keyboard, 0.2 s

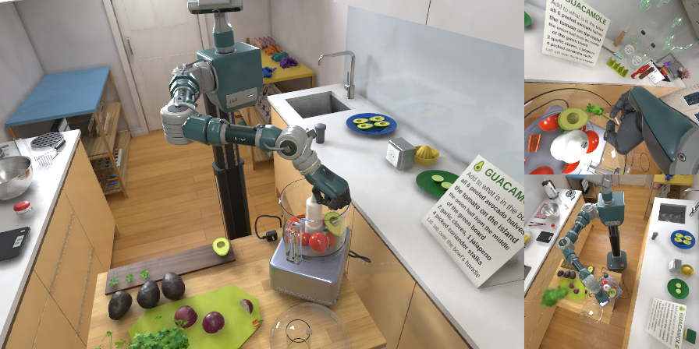R 146 603 703, 0 100 0, 91 0 -42, 0, tips 17 35 107, 19 55 108, 7 45 63, -10 43 56, -22 42 51. Base. Camera 886, -4 56 83, 100 7 0

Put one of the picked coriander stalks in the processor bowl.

> z3 thumb 0 -2 0 index 0 3 0
